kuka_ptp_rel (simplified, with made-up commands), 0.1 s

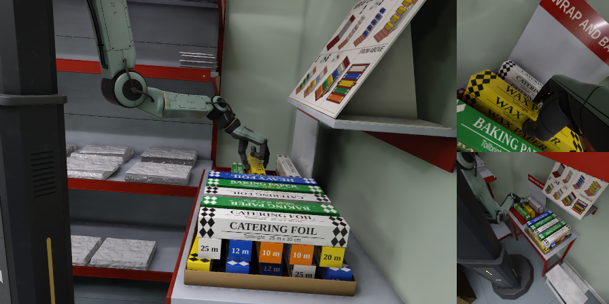R joints 9 4 81 -39 -54 57, 598 -178 873, 12 -14 -98, 61 -77 18, 25, tips 20 27 149, 19 87 150, 8 54 76, -13 51 68. Torso joints 827. Base. Camera -382 -790 1210, 77 59 -25, 62 -78 7

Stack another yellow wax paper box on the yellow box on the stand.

PTP_REL {A1 0.02, A2 0.05, A3 -0.09, A4 0.01, A5 0.03, A6 -0.01}
GRIP(24.0)
SET_thumb({thumb_x 0.0, thumb_y -10.0, thumb_z 2.0})
SET_index({index_x -1.0, index_y 7.1, index_z 1.0})
